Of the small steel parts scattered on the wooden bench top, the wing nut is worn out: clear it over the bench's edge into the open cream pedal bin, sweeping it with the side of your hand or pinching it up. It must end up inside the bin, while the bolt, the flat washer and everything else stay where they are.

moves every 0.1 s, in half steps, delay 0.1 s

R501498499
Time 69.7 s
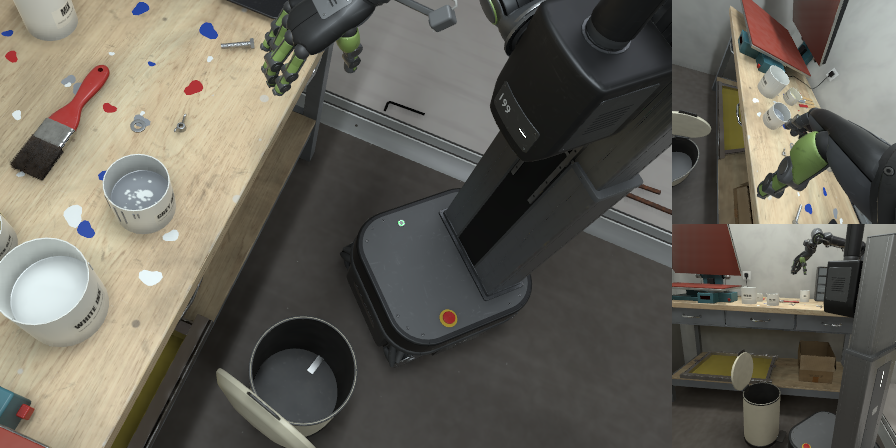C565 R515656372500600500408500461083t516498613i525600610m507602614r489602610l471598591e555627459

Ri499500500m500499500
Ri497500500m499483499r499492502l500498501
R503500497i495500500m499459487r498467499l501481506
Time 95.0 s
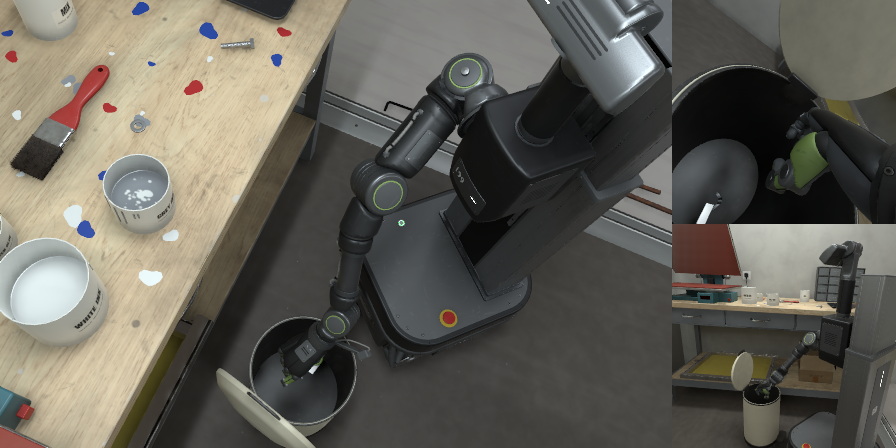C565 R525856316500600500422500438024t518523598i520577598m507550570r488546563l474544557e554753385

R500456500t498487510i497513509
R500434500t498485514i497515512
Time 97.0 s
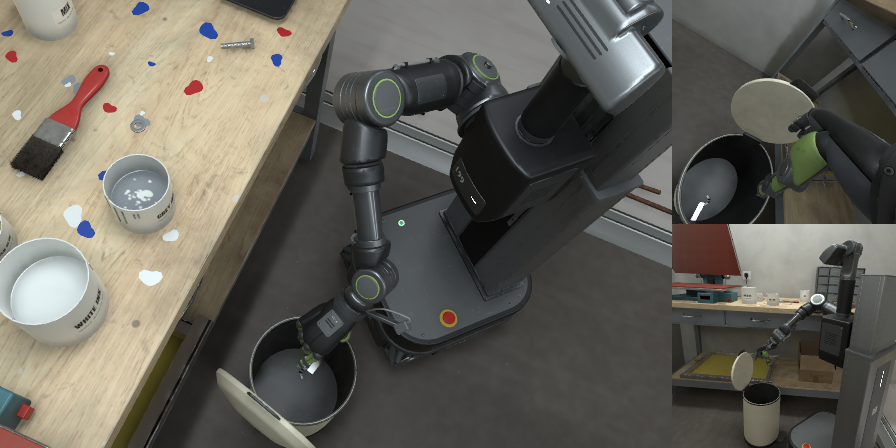C565 R531789314500600500422500438061t517498613i517601609m507550570r488546563l474544558e541699396

hold
hold
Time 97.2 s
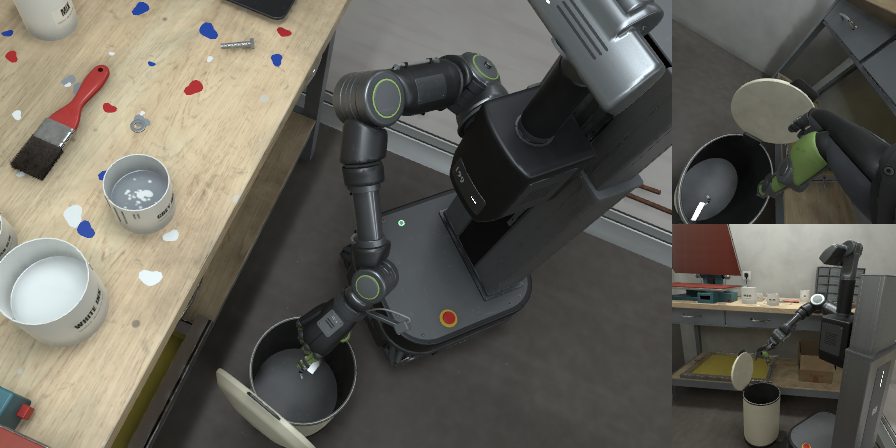C565 R531789314500600500422500438061t517498613i517601609m507550570r488546563l474544558e541699396

hold
hold
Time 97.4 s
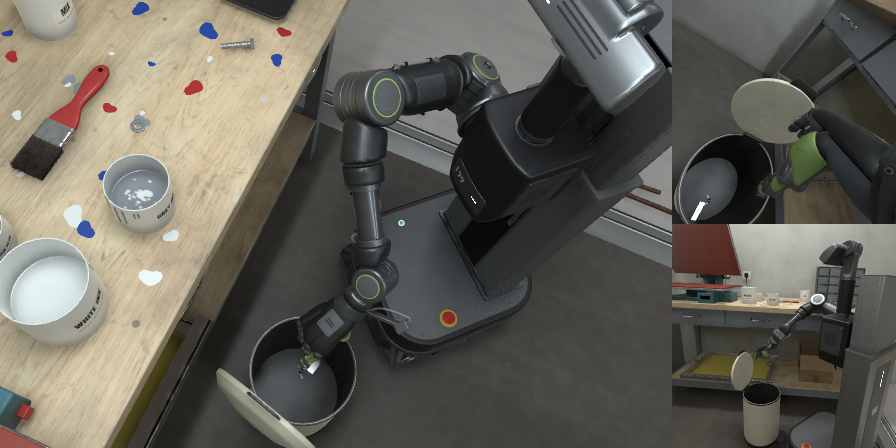C565 R531789314500600500422500438061t517498613i517601609m507550570r488546563l474544558e541699396

hold
hold
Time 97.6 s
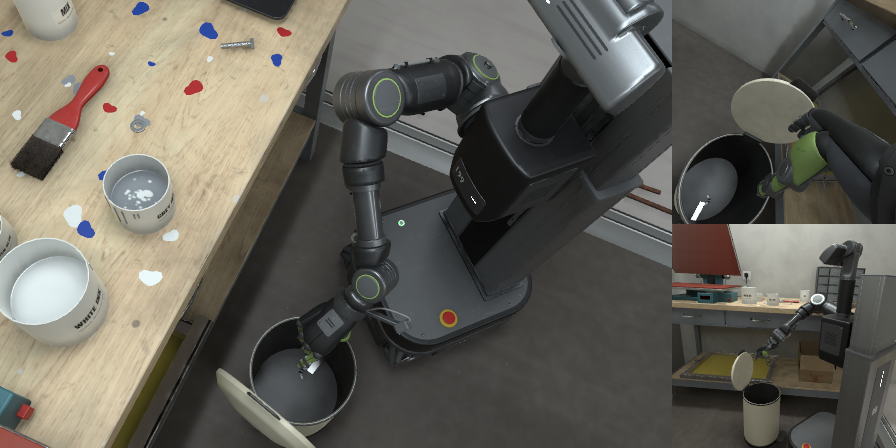C565 R531789314500600500422500438061t517498613i517601609m507550570r488546563l474544558e541699396

done
